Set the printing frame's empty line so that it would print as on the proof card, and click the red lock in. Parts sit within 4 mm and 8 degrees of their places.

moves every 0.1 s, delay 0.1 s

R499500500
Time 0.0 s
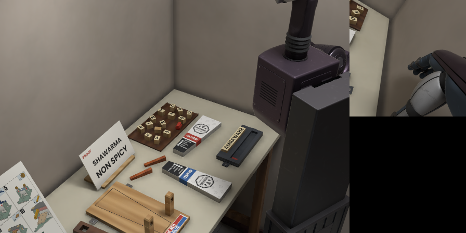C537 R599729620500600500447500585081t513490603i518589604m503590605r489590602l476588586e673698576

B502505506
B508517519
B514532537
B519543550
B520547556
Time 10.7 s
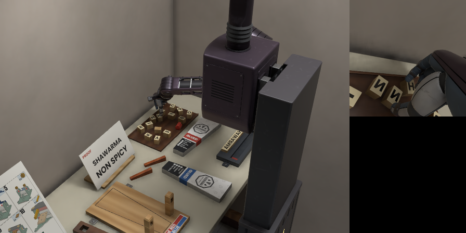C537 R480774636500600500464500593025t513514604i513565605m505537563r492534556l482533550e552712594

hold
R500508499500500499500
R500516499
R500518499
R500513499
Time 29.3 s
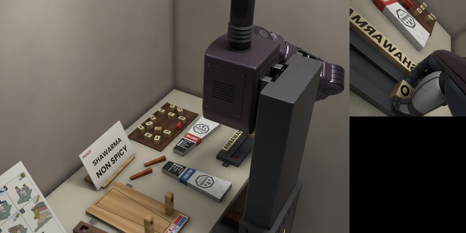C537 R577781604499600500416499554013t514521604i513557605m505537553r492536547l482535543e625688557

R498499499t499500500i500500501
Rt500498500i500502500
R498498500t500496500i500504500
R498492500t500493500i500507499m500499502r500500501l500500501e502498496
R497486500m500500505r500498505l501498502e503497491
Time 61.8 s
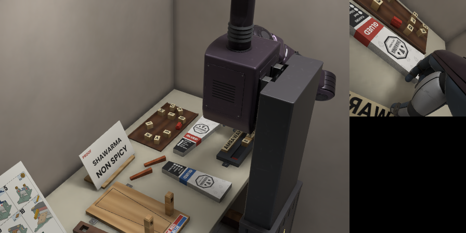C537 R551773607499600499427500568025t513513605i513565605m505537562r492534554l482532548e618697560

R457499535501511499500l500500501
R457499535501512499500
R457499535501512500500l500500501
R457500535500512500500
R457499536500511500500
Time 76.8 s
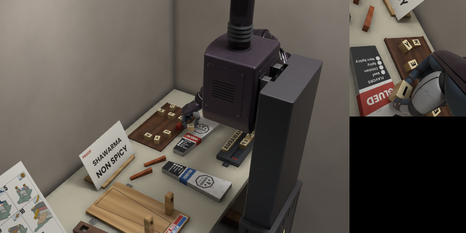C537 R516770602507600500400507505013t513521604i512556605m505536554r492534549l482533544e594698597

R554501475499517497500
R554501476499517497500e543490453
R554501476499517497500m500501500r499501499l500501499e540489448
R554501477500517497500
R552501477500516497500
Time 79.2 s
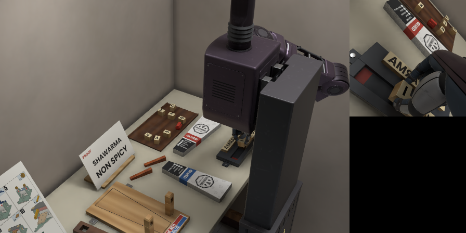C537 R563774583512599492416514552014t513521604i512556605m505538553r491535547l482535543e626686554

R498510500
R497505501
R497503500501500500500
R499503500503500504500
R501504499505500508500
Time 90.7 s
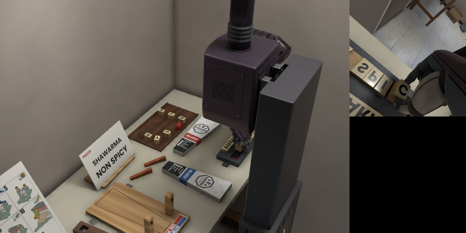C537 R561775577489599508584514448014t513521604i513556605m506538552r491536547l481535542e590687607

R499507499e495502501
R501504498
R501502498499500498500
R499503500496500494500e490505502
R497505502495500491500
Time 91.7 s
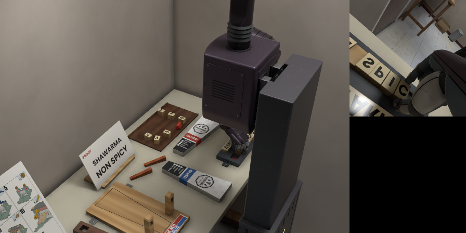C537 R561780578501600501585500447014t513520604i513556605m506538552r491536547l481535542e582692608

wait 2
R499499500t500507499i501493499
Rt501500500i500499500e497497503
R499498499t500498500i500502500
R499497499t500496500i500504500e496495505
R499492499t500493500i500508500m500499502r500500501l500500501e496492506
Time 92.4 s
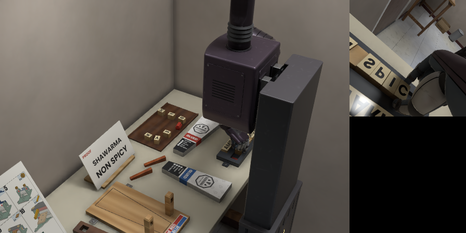C537 R561780578501600501585500447016t513519604i513557606m506538552r491536547l481535542e581691609

R497486500500501500500m500499506r500499503l501498503e497488508
R488482502500506500500t500497500m500498506r500498506l500499503e496487509
R477483505500512500500m500499506r500499504l500499504e491488510
R460489509500518500500m500500505l500499502e484496507
R448495511500523500500r500500502l501498503e476502505
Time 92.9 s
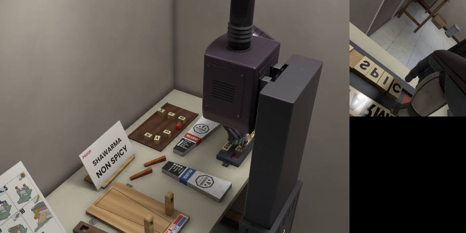C537 R557774579501600501581500441025t513513604i513565606m506536558r491534551l481534546e578686613

R441499513500525500500l501499503e471506504
R440500514500525500500l501499502e471507502
R441500513500525500500r500500502e473509499
R441500513500526501500l500500501e473510497
R441500513500526501500
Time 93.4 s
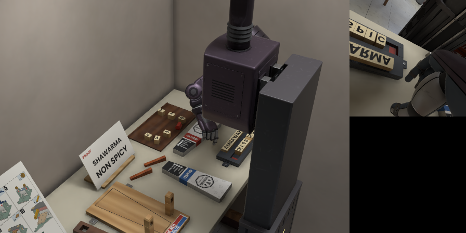C537 R529773585502600501550500414025t513513604i513565606m506537562r491534554l482532549e565689614

R441500513500525501500r500500501
R441499513500525501500
R441500513500525501500
R442500513501525501500
R444500512501524501500
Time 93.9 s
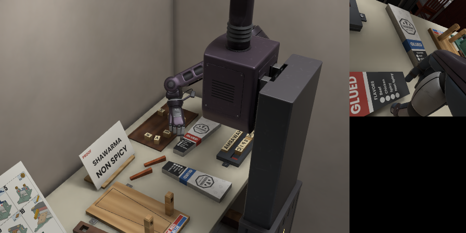C537 R500773592501600499509499400025t513513604i513565606m506537562r491534555l482533550e550694610

R453501510501521500500
R464503508501517500500
R480503504
R493501501501503501500
hold
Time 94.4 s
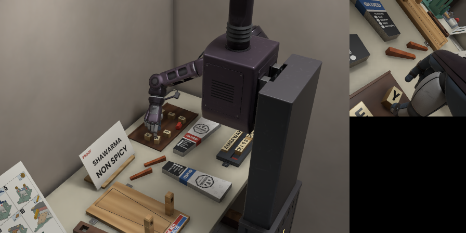C537 R479774597501600499477500403025t513513604i513565606m506537562r491534555l482533550e536697605

hold
hold
R501509498
R501517498500501501500
R501518498
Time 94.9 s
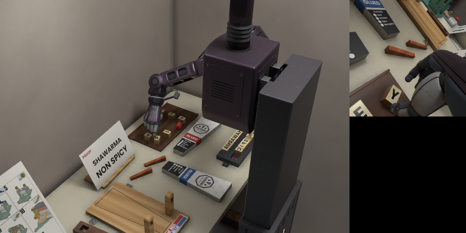C537 R479775597500600500477500403025t513513604i513565606m506537562r491534555l482533550e536698604

R501513499
R501507499
hold
hold
hold
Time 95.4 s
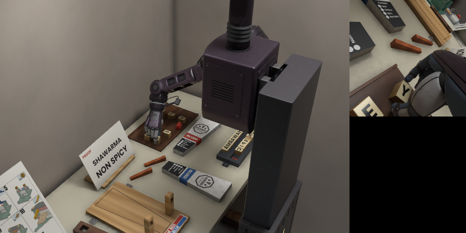C537 R480781597500600500476500403025t513513604i513565606m506537562r491534555l482533550e534701601

R500500499t500505500i500494500
hold
R500501499i500494500
Rt500504500i500494500
R500500498t500504500i500494500
R499497498i500494500
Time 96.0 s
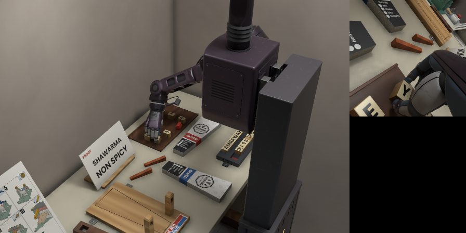C537 R480781597500600500476500403016t513518604i513558606m506537562r491534555l482533550e533701601

R500490499t500502500i501496499e504493508
R501481499501501499500t500507498i501492497m500500499r500500499l501500499
R506473498505507498500t501513497i502488496m500500497r500500497l501500498
R513470494510516496500t501514496i502487496
R528479489515525494500t501514497m500500497l501500498
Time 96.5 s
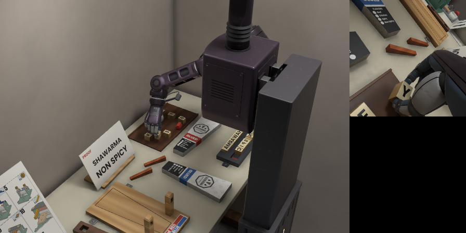C537 R481774597502600504470505405014t513519604i513555605m506537560r491534554l482533549e538697606

R541491483516531492500m500500497r500500498l501500498
R549499480514534490500r500500498
R548500480511534490500m500500497r500500498l500500498
R549501482509535490500
R548500484506535492500m500500498r500500498l500500498
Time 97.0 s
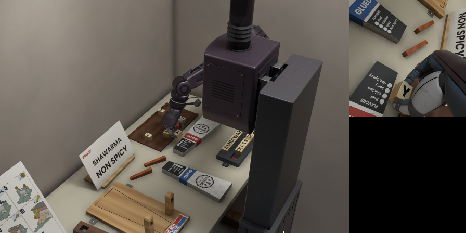C537 R502770590524595522430533437014t513520604i513555605m506537556r492534551l483533546e560689614

R548500485503535494500m500500498r500501498
R550501485501535497500
R551502486500535500500
R552501486500535504500m500501499r500501499l500501499
R552501485500535507500
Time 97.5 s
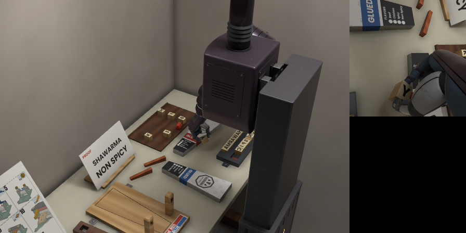C537 R528770583539592505409539487014t513520604i513555605m506537554r492534549l482533544e579686612

R553500485501535510500
R552501485503534512500
R549501485504532514500r500501499l500501499e528488488
R538505487504526512500
R527509491504519509500
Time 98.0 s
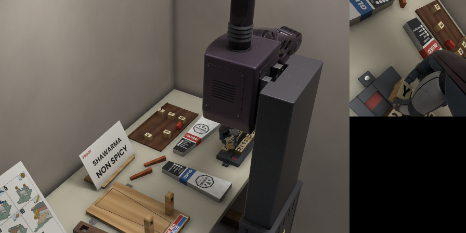C537 R553771575519598492411521541014t513520604i513555605m506538553r492535548l482534543e598678607

R513508495503510504500
hold
hold
R498500500500500500500
hold
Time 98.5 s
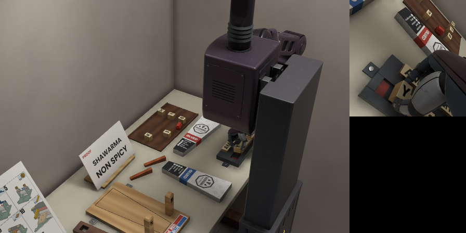C537 R558773574512599493416514553014t513520604i513555605m506538553r492536547l482535543e602679603

hold
R498501500500501500500
R497502501500502499500
R497507501t502514497l500501500
R498511500
R499512499
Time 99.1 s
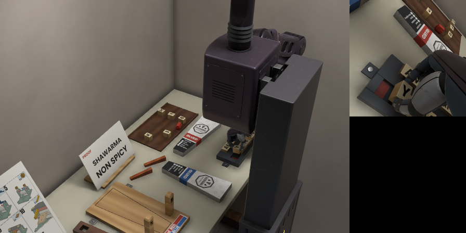C537 R557775574513599492417515554014t513520604i513555605m506538553r492536547l482535543e602681603

R499509500
R498506501
R497503501500500501500
R498503500502500504500
R501504499505500508500
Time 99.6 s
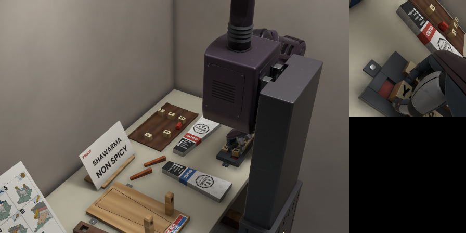C537 R557779575512599492417514554014t514519604i513555605m506538553r492536547l481535543e602684601

R502504499506500509500
R503504500505500507500
R502502500503500504500
R500501500
hold
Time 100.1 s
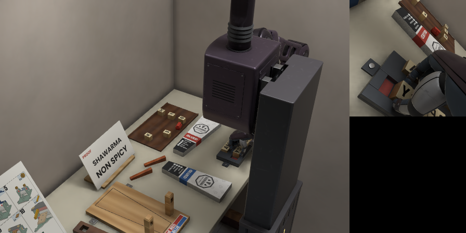C537 R558780575500600500416500555015t514519605i513555605m506538553r492536547l481535543e604686598

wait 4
R498501500
hold
hold
Rt501511498i501491498
Rt500504499i500497499
R499500500t500499500i500501500
R499498500t500497500i500503500
R499492500t500495500i500505500
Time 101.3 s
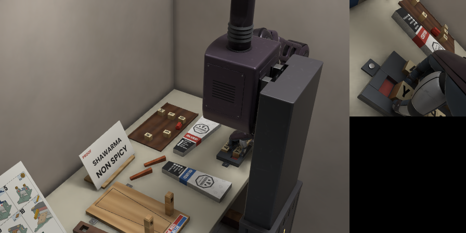C537 R558780575500600500416500555017t513517605i513556605m506538553r492536547l481535543e604686598

R497486501500499500500t500495500i500509500m500499504r500500501l500499503
R491482506500491500500t500498500i500507500m500500505r500498505l501498504
R482483513500482500500i500504500r500499504l501497504
R471488522500473500500m499500505l501499504
R463495528500467500500t499501500r500498503
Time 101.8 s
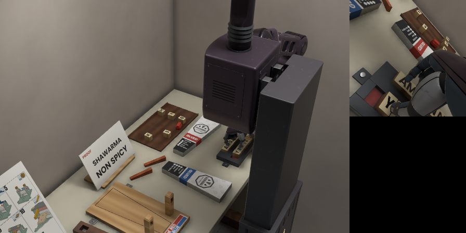C537 R554774578500600500409500541025t513514605i513564605m506538558r492534551l482533547e603680603

R460500532500465500500m500499504r500498503l500500502
R461500531500465499500r500499503
R467499526500471499500l500500501
R472499519499477500500l500500501
R477499515499481501500r500501501
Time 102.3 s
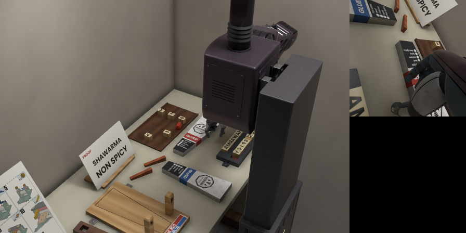C537 R536773593501600500401501487023t512514605i513564605m506537562r492533555l482533549e595675610

R477499515500481501500
R476499517500480501500
R474499520500479500500
R474499520500479500500e469500510
R469499524501474500500
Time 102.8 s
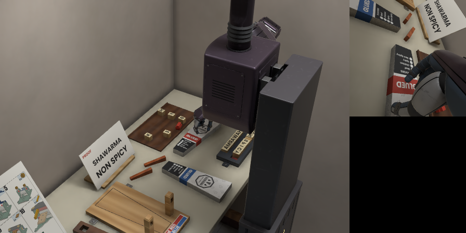C537 R525773601500600499411500454023t512514605i513564605m506537562r492534555l482533550e581673617

R466500528501469499500
R460499532501465499500
R460500531500466499500
R464501527500469500500
R472503521500474500500
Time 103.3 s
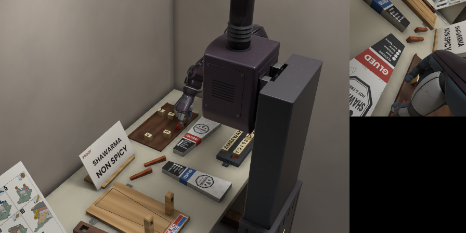C537 R507773616500600500447500415023t512514605i513564605m506537562r492534555l482533550e558679619

R483502513501484500500
hold
hold
R502499499500500500500
hold
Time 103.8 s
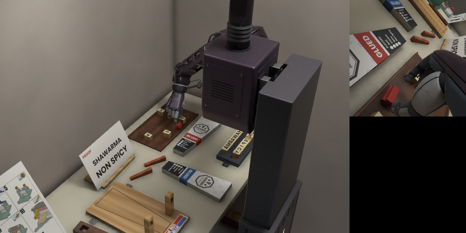C537 R501774620500600500465501406023t512514605i513564605m506537562r492534555l482533550e544684615

hold
hold
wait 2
R501499498
hold
hold
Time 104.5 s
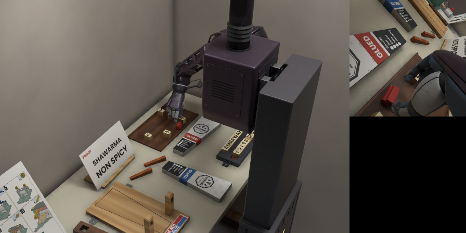C537 R501774620500600500465500406023t512514605i513564605m506537562r492534555l482533550e544684615

hold
R501506498
R502513498
R502515498
R501512499
R501507499
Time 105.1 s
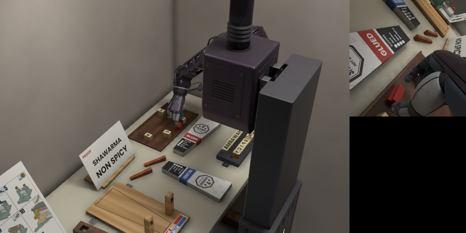C537 R502778620500600500465500406023t512514605i513564605m506537562r492534555l482533550e543688613

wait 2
R500499499
hold
Rt500505500i500496500
R500500499
R500501499t500505500i500496500
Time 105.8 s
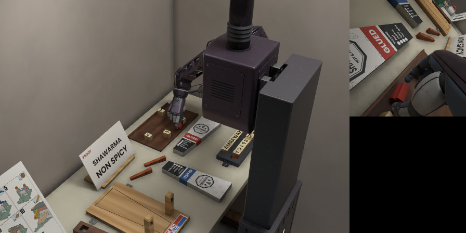C537 R502780620500600500465500406022t512515605i513563605m506537562r492534555l482533550e542689612

Rt500505500i500496500
Rt500505500i500496500
Rt500505500i500496500
R500494499t500503499i500497499
R500486499t501508498i501492498m500500498r500500498l500500499
